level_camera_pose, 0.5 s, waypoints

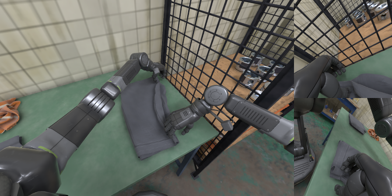R 118 499 262, -6 100 -2, -97 -6 -22, 40, tips 15 19 124, 21 75 125, 4 74 125, -12 75 121, -28 77 109. L 68 499 634, 12 99 10, -75 16 -64, 40, tips 15 -19 124, 21 -74 126, 4 -75 126, -13 -75 122, -27 -77 109. Base. Head 17 43. Camera 1353, -1 73 69, 100 2 0
R530625315494600498403494478040t500500500i500500500m500500500r500500500l500500500 L517625408512599510425516436040t500500500i500500500m500500500r500500500l500500500 B500500500 E500500

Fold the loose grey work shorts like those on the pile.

R536625319499600500401499487040t500499500 L523624410517597516429523433040t500501500m500499500
